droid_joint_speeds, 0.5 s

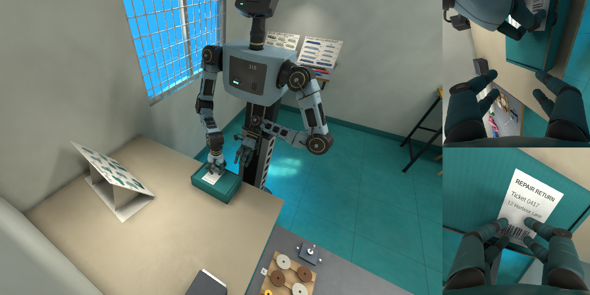R joints 14 6 -54 91 14 -94 113, 342 0 886, 2 0 -100, 51 -86 1, 24, tips 18 -20 130, 19 20 130, -19 20 131, -19 -20 131. L joints 15 43 -92 132 -31 -96 97, 280 118 971, 70 9 -71, -70 -9 -71, 59, tips 18 38 131, 19 -38 131, -19 -37 131, -19 38 131. Torso joints 882. Base. Camera 900 484 1711, -58 -47 -67, -63 78 0

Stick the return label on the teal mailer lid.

[0.05, 0.26, 0.21, 0.51, 0.22, -0.38, -0.07, 0.68, 0.001, -0.012, 0.000, 0.000, 0.012, 0.000, 0.000, 0.011, 0.000, 0.000, -0.010, -0.001, 0.00, 0.00, -0.01, 0.00, -0.01, -0.01, 0.00, 0.47, 0.000, 0.000, 0.000, 0.000, 0.000, 0.000, 0.000, 0.000, 0.000, 0.000, 0.000, 0.000, 0.000, 0.000, 0.000, 0.000]
